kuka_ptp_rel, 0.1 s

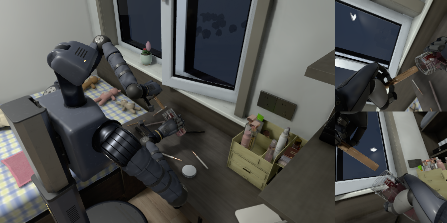R joints 25 27 -68 114 114 79 -51, 531 -63 131, 91 30 -28, 41 -63 67, 36, tips 14 22 125, 20 81 127, 4 63 125, -12 77 121, -28 83 109. L joints 121 10 -110 124 56 -102 91, 482 47 258, 40 49 -77, -92 23 -33, 4, tips 18 -33 106, 18 -59 108, 7 -45 63, -10 -43 56, -22 -41 51. Torso joints 605. Base. Camera -226 -704 880, 60 55 -57, 68 -74 0

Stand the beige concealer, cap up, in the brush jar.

R: PTP_REL {A1 -0.03, A2 0.05, A3 -0.01, A4 0.09, A5 -0.04, A6 0.03, A7 0.01}
R: GRIP(20.8)
R: SET_ring({ring_x 0.0, ring_y 3.9, ring_z 0.6})
L: PTP_REL {A1 -0.04, A2 -0.48, A3 -0.03, A4 -0.23, A5 0.09, A6 -0.36, A7 0.06}
L: GRIP(0.0)
